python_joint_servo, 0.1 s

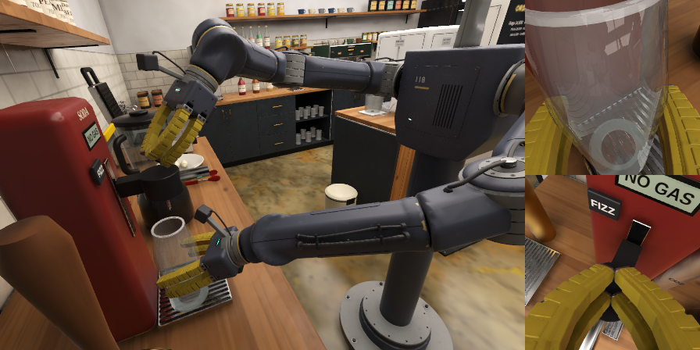R joints 99 4 -84 48 -129 71 -169, 902 28 345, 68 21 -70, 30 -96 0, 0. L joints 81 19 -100 57 -124 11 -150, 919 50 105, 76 -51 -41, -55 -83 0, 83. Camera 876 478 505, -33 -83 -46, -91 41 -7
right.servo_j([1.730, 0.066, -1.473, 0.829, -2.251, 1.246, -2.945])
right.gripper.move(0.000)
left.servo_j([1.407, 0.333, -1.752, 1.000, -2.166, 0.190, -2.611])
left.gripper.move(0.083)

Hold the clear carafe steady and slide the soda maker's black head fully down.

right.servo_j([1.730, 0.066, -1.473, 0.830, -2.251, 1.247, -2.945])
left.servo_j([1.403, 0.336, -1.731, 1.014, -2.197, 0.210, -2.605])
left.gripper.move(0.077)
